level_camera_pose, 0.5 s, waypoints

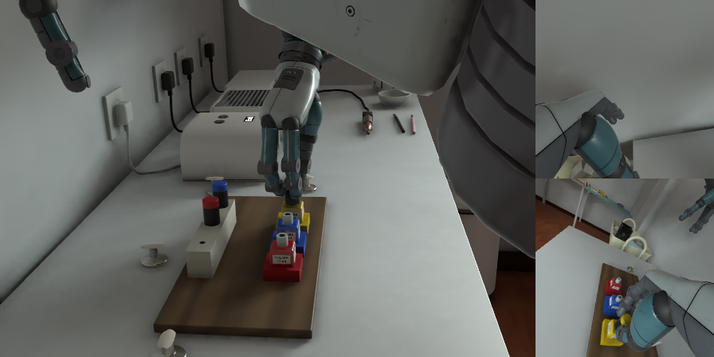R 22 321 832, -2 100 -5, -48 -5 -88, 14, tips 21 41 153, 34 75 154, 9 76 154. L -244 98 523, 0 100 0, 97 0 23, 119, tips 22 14 152, 30 -130 154, 6 -130 154. Camera 408, -2 35 93, 100 4 0
R506580458498600495452495412014t500500500i500500500m500500500 L439525381500600500597500523119t500500500i500500500m500500500

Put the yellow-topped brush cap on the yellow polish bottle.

R505581458501600495494495400028t500492500i500508500m500508500
